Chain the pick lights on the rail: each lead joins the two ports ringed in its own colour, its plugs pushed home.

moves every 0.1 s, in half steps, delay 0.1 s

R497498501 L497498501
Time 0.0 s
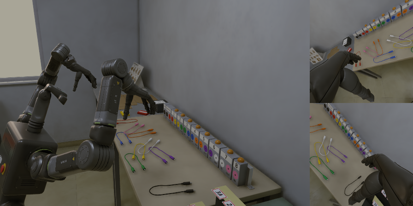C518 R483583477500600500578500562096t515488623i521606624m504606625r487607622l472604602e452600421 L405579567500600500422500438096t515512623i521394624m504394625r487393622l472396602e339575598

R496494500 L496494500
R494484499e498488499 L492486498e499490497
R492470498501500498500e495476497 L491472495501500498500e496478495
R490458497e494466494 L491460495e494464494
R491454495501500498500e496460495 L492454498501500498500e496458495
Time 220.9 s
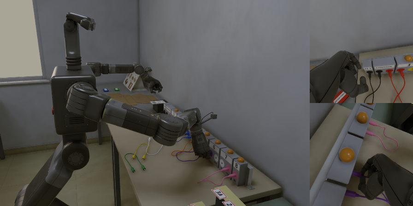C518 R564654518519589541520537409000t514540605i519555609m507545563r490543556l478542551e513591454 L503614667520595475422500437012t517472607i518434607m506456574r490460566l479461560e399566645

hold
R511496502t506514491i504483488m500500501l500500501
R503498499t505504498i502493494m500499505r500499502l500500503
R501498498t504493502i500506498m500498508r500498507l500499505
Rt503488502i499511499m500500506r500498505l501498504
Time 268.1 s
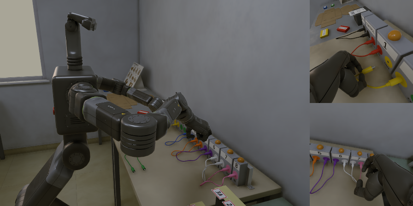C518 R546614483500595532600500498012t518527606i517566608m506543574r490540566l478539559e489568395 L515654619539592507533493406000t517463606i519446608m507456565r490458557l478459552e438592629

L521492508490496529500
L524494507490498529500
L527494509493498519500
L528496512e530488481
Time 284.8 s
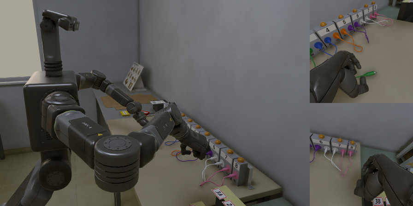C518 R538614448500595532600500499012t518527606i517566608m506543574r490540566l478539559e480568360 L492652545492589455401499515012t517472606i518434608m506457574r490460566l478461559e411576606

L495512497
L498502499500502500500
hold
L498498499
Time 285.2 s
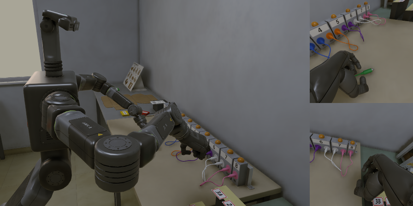C518 R538614448500595532600500499012t518527606i517566608m506543574r490540566l478539559e480568360 L492656544490588454402501522012t517472606i518434608m506457574r490460566l478461559e411580605

L497498501
L500502500t500497500i500504500
L507514497t500498500i500502500r500500499
L511526493t500500501r500500499
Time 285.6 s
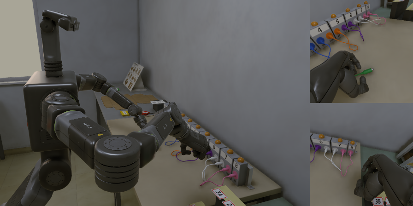C518 R538614448500595532600500499012t518527606i517566608m506543574r490540566l478539559e480568360 L492656544490588455402500522011t517472606i518434608m506457574r490460566l478461559e412580605

L511534493t500501500i500501500
L510532495t500498499i500504499m500500499r500500499l501500499
L504526498t500497500i500502500m500499500r500500501l501500500
L500516500500500500500t500498499i500502499m500500499r500500501
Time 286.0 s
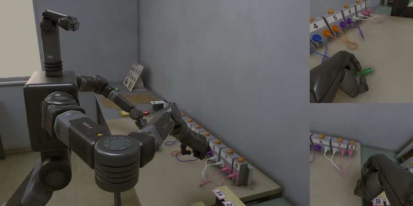C518 R538614448500595532600500499012t518527606i517566608m506543574r490540566l478539559e480568360 L494662542490588454402500522009t518471606i518437608m506457574r490460565l479461559e415583603

Lt500501500i500500501m500500501l500500501
Lt499500500i500501500
Lt500497499i501504499m500500499r500500498l500500499
L497504501t500493498i501506497m500500497r500500497l500500497
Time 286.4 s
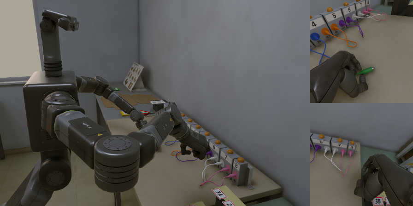C518 R537614448500595532600500499012t518527606i517566608m506543574r490540566l478539559e480568360 L494663542490588454402500522007t518469606i518438607m506457574r490460566l479461560e415585603

Li501506498m500500497r500500497l501500497
Lt500495499i500505499m500500497r500500497l501499497
Lt500496499m500500497r500500497
Li501504499m500500497r500500497l500500498
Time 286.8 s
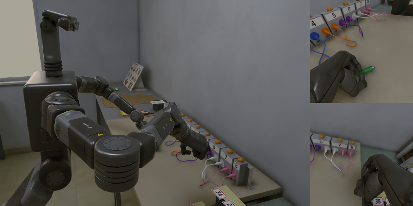C518 R537614448500595532600500499012t518527606i517566608m506543574r490540566l478539559e480568360 L494664542490588454402500522000t518463604i519444605m506457571r490460563l479460556e415585603

L499500502t500496499i501504499m500500497r500500497l500500498
L500490504t500495499i501505499m500500497l500500498
L503476511m500500497r500499497l500499498e499482506
L508464521500488500500t500496499m500500497l500499498e497466510
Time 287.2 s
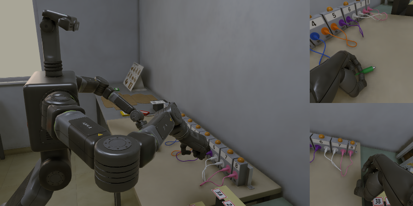C518 R537614448500595532600500499012t518527606i517566608m506543574r490540566l478539559e480568360 L494664542490588454402500522000t518462605i519445606m506457567r490460559l479460554e415585603

L510458529502472501500t500498499i500503499m500499498e493456512
L512460535502458501500r499498499e478468513
L514464539502452501500t500498499m500499500r499498500e463500511
L518468541501448503500m500500501l500500501e456526507
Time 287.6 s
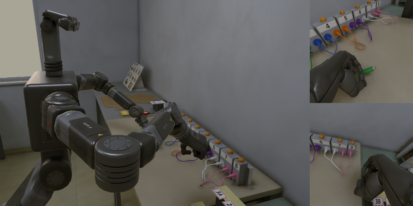C518 R538614448500595532600500499012t518527606i517566608m506543574r490540566l478539559e480568360 L497657548496589454400499507000t518462605i519445607m506456564r490459557l479459552e413578605

L521472550501442503500r500500501e460532504
L525474559502434501500e472528500
L527478563502428501500t500497499
L529480564502424501500t501496499i501503499
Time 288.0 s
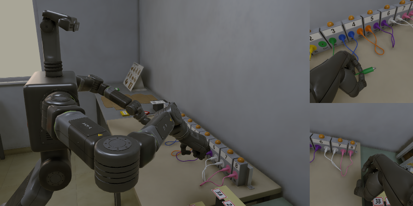C518 R537614448500595532600500499012t518527606i517566608m506543574r490540566l478539559e480569360 L501651557512589456405498470000t518463605i519445607m506456564r490458558l478459553e406583606

L529486564501426503500t501495498i501504498m500499499r500499499l500500499
L530488562501426503500t501495498i501505498r500499498
L531492561501426503500t501494497i501506497l500499499e541518485
L531494558500426504500t501493496i501507496m500500499e551516481
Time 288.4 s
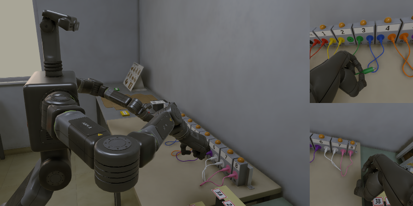C518 R537614448500595532600500499012t518527606i517566608m506543574r490540566l478539559e480568360 L507648570530590467430497428000t518462606i519445607m506455564r490457557l478459552e407588604

L531496558500426504500e559518475
L532500556500426504500e562520470
L533506555499428502500e568522464
L534510553499428502500e572520457
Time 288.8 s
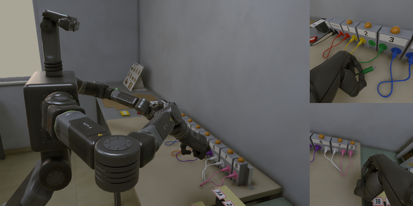C518 R538614448500595532600500499012t518527606i517566608m506543574r490540566l478539559e480568360 L514648582540590484473495404000t518462606i519446607m506455563r490457556l478458551e418591600

L531512546499432502500
L526514539499438502500
L520518528499454502500
L518520520499468502500t501496498i501504498l501500499
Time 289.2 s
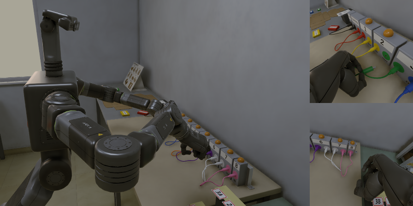C518 R538614448500595532600500499012t518527606i517566608m506543574r490540566l478539559e480568360 L520651592542591502518493402000t518462606i519446607m506455563r490457556l478458551e431595591

L512516512500484500500t500497499i500503499l501500500
Lm500500501r500500501l501501501
Lm500500502r500501501
L497498501500500500500r500501501
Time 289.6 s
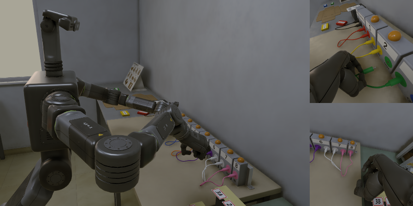C518 R538614448500595532600500499012t518527606i517566608m506543574r490540566l478539559e480568360 L523654595541591507532493406000t518462606i519445608m506455563r490457556l478458551e436597587

L497498501
hold
L502496501
L515494507499498502500
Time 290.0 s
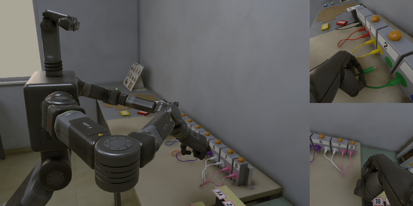C518 R538614448500595532600500499012t518527606i517566608m506543574r490540566l478539559e480568360 L523654595540591507533493406000t518462606i519445608m506455564r490458557l479459552e436597587

L529494510
L535494512499498502500
L533496511
L524496510
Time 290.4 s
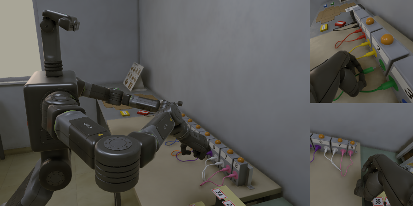C518 R538614448500595532600500499012t518527606i517566608m506543574r490540566l478539559e480568360 L528653597539592507534493406000t518462606i519445608m506455564r490458557l479459552e441596583

L516498508
L512498507
L511498504
L511498504
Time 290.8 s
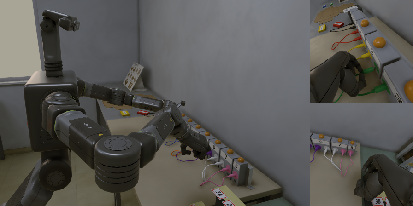C518 R538614448500595532600500499012t518527606i517566608m506543574r490540566l478539559e480568360 L532653598539592507534493406000t518462606i519445608m506455564r490458557l479459552e444596580

L511496504
L514494504t501496498i501504498
L519494504t501495497i501505497m500500499
L521494503t501494497i501506497r500499499l500499499
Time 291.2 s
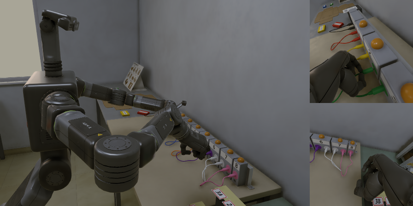C518 R537614448500595532600500499012t518527606i517566608m506543574r490540566l478539559e480568360 L533653599539592507534493406000t517462606i519445608m506455564r490458557l479459552e446595579

L524492503
L522490502t502493497i501508496m500500499
Li502508496
Lr499500499
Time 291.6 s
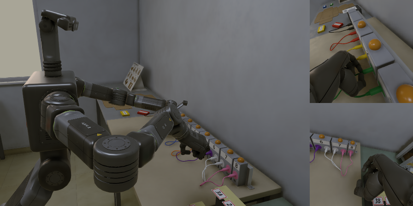C518 R537614448500595532600500499012t518527606i517566608m506543574r490540566l478539559e480568360 L535653599538592508535493406000t517462606i519445608m506455563r490457557l478458551e448595577

L517494503t502493496
hold
hold
hold
L508496502t501494497i501506496m500500501r500500501e501490505
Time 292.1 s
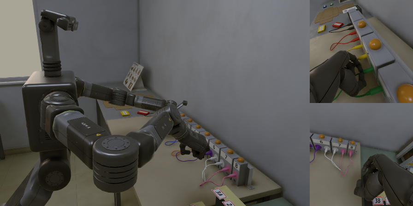C518 R537614448500595532600500499012t518527606i517566608m506543574r490540566l478539559e480568360 L534653599538592508535493406000t517462606i520445608m506455563r489457556l478458551e448595577

L502496501t500502499i499498498m500501505r501502503l500501501e496494511
L499498502t500511501i499489500m500499507r500501505l501501504
L499496502t499514502i498486500m500501509r500501505l501502505
L495494501t500513501i498486501m500501507r500501504l500501504
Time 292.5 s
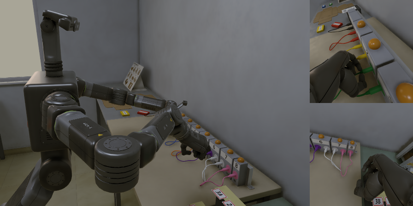C518 R538614448500595532600500498012t518527606i517566608m506543574r490540566l478539559e480568360 L535653599539592507534493406006t517468606i519438607m506455569r490459560l479459554e447594578

L489488498t500506500i498494500m500501504r500500502
L480478495i499499500r500500502l500500502
L472468492r500500502
L459452487r500500502l500500502
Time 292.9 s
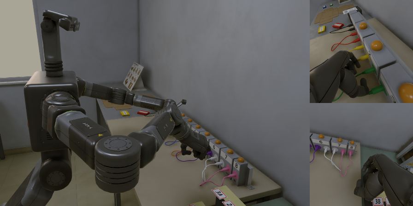C518 R538614448500595532600500499012t518527606i517566608m506543574r490540566l478539559e480568360 L533651598539592507534493406019t517477607i517429607m506457574r490459564l478460557e446594580

L448438483r500500502
L437424481l501500501e457474549
L429418478r500501501e455470548
L424414475l501501501e454470545
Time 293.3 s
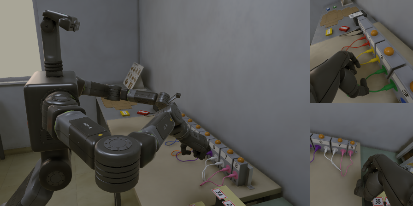C518 R538614448500595532600500499012t518527606i517566608m506543574r490540566l478539559e480568360 L523639595540592508534493406019t517477607i517430607m506457574r490459566l478460559e438591588

L424416475e459474538
L432424478e465476531
L440434480e471478525
L452448483
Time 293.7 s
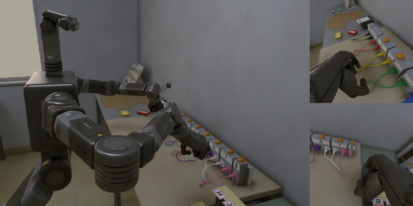C518 R538614448500595532600500499012t518527606i517566608m506543574r490540566l478539559e480569360 L509624590540591508534493406019t517477607i517430607m506457574r490460566l479461560e429586596

L463462487
L480478495
hold
hold
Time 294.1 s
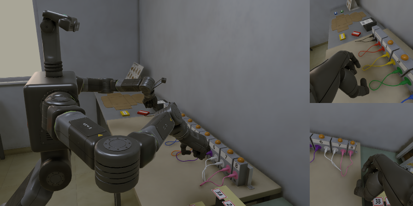C518 R538614448500595532600500499012t518527606i517566608m506543574r490540566l478539559e480569360 L503617588539592507534493406019t517477607i517430607m506457574r490460566l479461560e426584599

hold
L498498499
hold
hold
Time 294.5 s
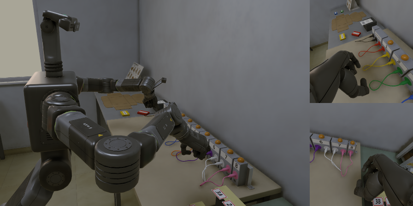C518 R538614448500595532600500499012t518527606i517566608m506543574r490540566l478539559e480569360 L503617588539592507534493406019t517477607i517430607m506457574r490460566l479461560e426584599

hold
hold
hold
hold
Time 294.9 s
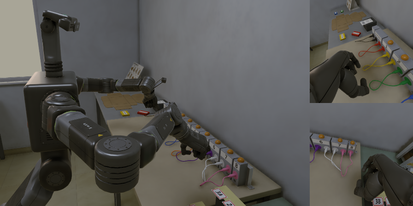C518 R538614448500595532600500499012t518527606i517566608m506543574r490540566l478539559e480569360 L503617588539592507534493406019t517477607i517430607m506457574r490460566l479461560e426584599

done
